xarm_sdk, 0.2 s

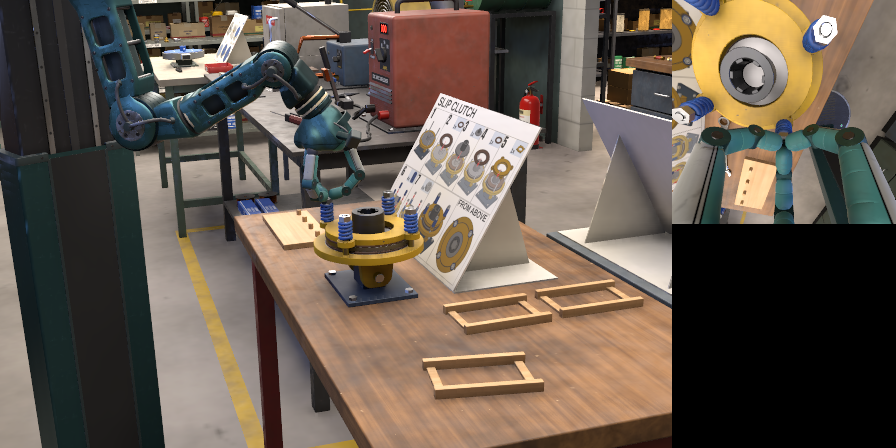R 374 239 145, 0 0 -100, -61 -79 0, 6, tips 0 -12 135, 10 6 135, -10 6 135. Base. Camera 1456 -641 529, -74 61 -29, 65 76 -4
arm.set_servo_cartesian([374.3, 239.3, 144.8, -179.9, 0.2, -37.7])
arm.set_gripper_position(36)
arm.move_thumb(0.0, -11.7, 135.1)
arm.move_index(9.6, 5.6, 135.2)
arm.move_middle(-9.9, 5.7, 135.2)
base.move(0.0, 0.0, 0.0)

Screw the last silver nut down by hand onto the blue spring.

arm.set_servo_cartesian([374.1, 240.4, 148.4, -180.0, 0.1, -40.8])
arm.set_gripper_position(70)
arm.move_thumb(0.0, -14.3, 137.9)
arm.move_index(12.7, 7.6, 138.9)
arm.move_middle(-11.8, 6.9, 138.1)
